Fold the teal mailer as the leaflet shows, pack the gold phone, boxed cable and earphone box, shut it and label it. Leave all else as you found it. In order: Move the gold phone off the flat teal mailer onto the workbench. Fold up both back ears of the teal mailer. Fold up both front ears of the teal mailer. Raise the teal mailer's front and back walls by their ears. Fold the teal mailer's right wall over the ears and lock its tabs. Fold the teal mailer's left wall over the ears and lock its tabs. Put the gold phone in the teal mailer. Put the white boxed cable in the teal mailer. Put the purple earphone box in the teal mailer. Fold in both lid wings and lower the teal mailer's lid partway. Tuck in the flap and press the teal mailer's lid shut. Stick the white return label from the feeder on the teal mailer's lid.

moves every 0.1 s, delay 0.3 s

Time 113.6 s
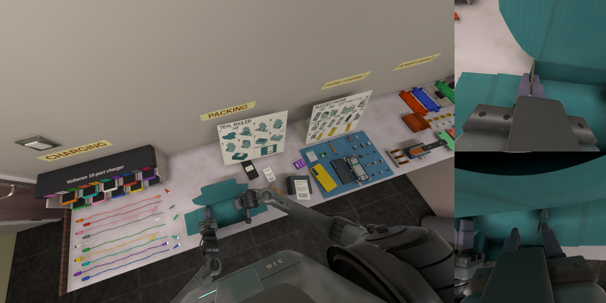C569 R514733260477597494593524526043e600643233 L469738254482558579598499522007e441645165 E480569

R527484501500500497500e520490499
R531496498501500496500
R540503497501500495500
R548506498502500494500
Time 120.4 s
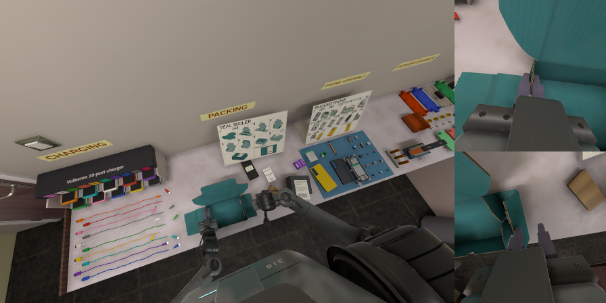C569 R538721260500600500596500527029e610637223 L469739254482558579597499522007e441645165 E480569

R474512493501500501540e489506522
R480517497505500501500e499501540
R486521500509500502500
R494520505513500503491
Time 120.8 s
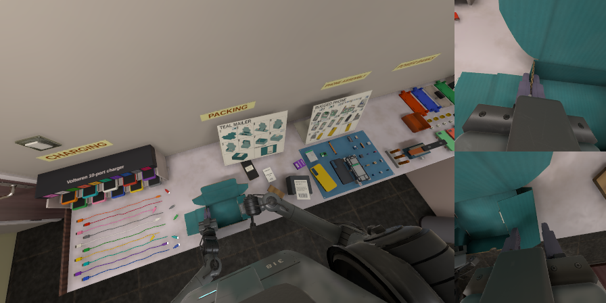C569 R523723256500600501596500527058e602642229 L469739254482559579597499522007e442645165 E480569

R499518507515500503500e497491550
R502516507516500503500
R503515506516500503500
R505513509516500503484
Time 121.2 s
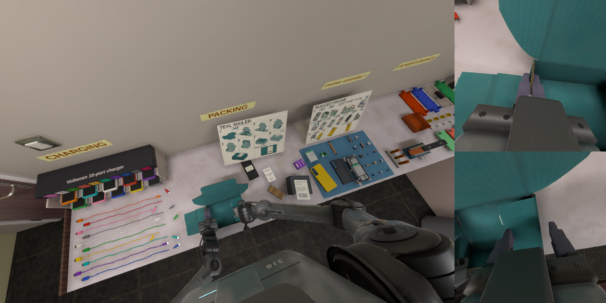C569 R519731258497598519596498527068e602639252 L469738254482559579597499522007e441645165 E480569

R504511508516499503468
R507510510516499502500
R505507508515500502490
R506506509515500502500
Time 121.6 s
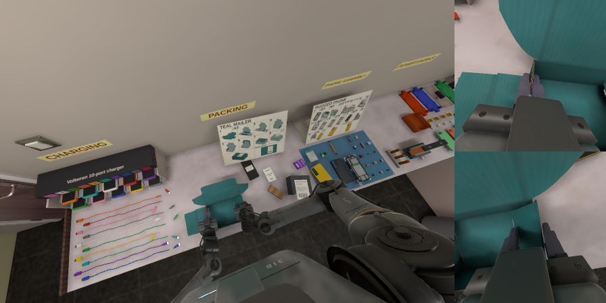C569 R520737261492590542596496527032e591638266 L469738254482559579597499522007e442645165 E480569

R505506510514500502497e475510488
R505504507509500500487
R505503502
hold
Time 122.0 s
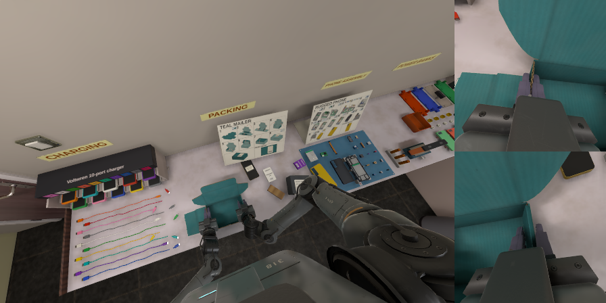C569 R520739265487578561596495527022e579640266 L469738254482559579597499523007e442645165 E480569

R503502501502502498500
hold
R503501501501502498494
hold
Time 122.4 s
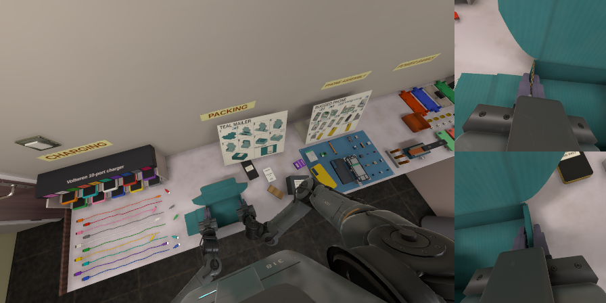C569 R521739265485577562596495529015e578641266 L469739254482559579597499522007e442645165 E480569

hold
hold
R502507501
R502512501e499506485
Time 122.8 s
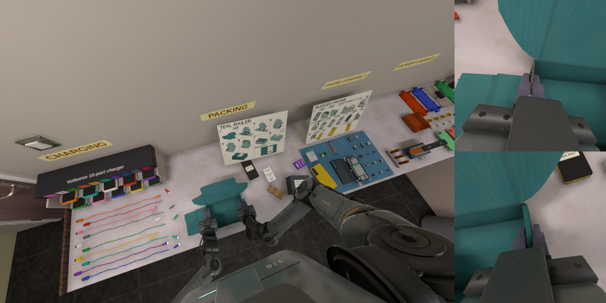C569 R521739265485577562596495529014e578641266 L469738254482559579597499522007e442645165 E480569

R502516501e500508482
R502518500501502498510e499508483
R502514500502502498509e496507486
R502512500
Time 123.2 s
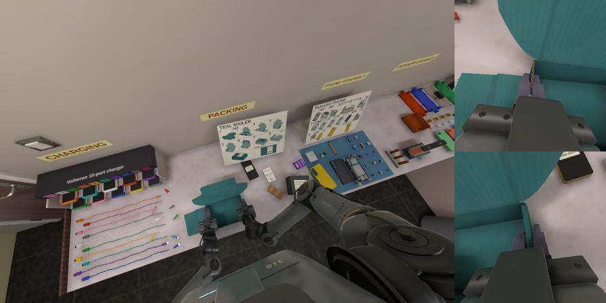C569 R521742266486577562596495528015e579642263 L469739254482559579597499522007e441645165 E480569

hold
R501509500
hold
hold
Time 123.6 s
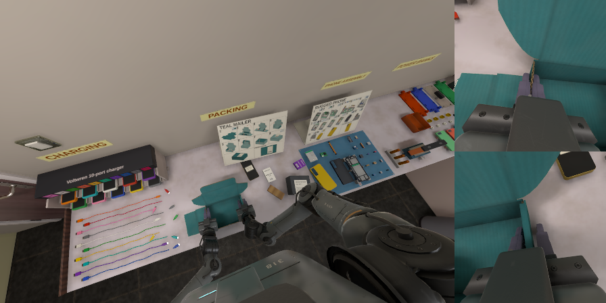C569 R521743265487578561596494528024e580642261 L469739254482559579597499522007e441645165 E480569

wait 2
R501511500
R501512500
R501512500
R501512501
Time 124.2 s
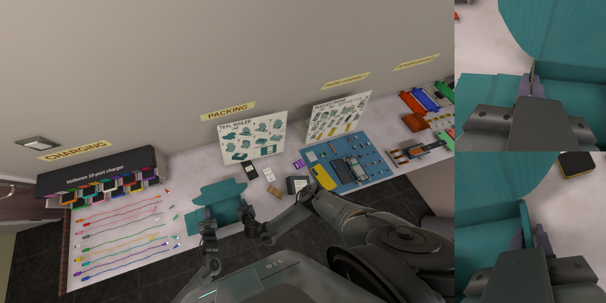C569 R521743265488579561596494528024e581642261 L469739254482559579597499522007e441645165 E480569

hold
hold
L500508499501500501510
L500508499501500501508
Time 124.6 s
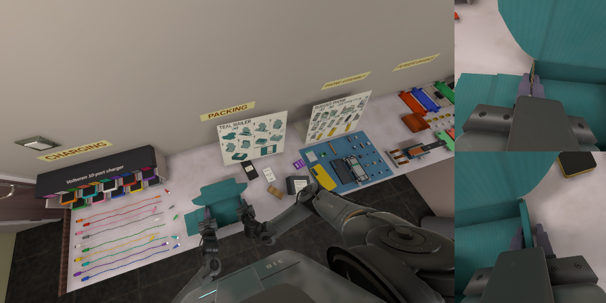C569 R521743265488579560596494528024e581642261 L469739254482559579597500522007e441645165 E480569

hold
hold
hold
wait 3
R500508501505499500500 L500496497496499499516
